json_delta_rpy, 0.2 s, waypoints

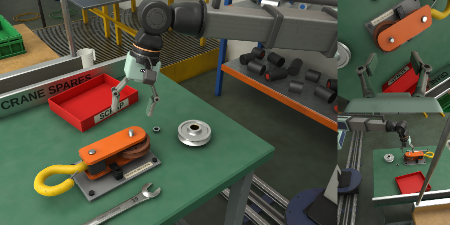R 759 -353 131, 32 0 -95, 87 -41 29, 74. Base. Camera 1075 203 581, -49 -64 -59, -79 61 0

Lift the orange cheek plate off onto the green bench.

{"arm": {"position": {"x": 33.0, "y": 10.4, "z": 1.4}, "rotation": {"roll": 12.5, "pitch": -3.6, "yaw": -28.7}}, "base": {"forward": 0.0, "left": -0.3, "turn_left": 0.0}}
